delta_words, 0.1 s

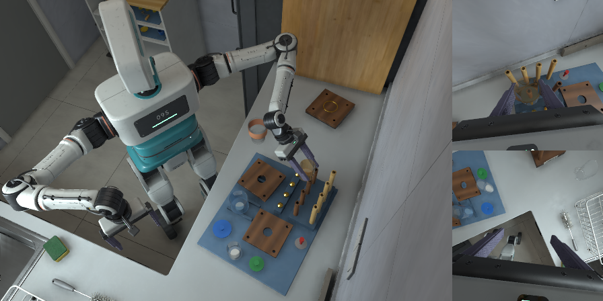R -391 1103 404, 0 100 0, -84 0 -55, 128. L 202 1222 671, 51 77 -39, -61 0 -79, 59. Base. Camera 2198, -8 84 54, 100 10 0

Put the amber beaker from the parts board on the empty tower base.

R right 0 tipaway 0 L right 21 down 4 away 51 ccw 7 close 6 B500500500
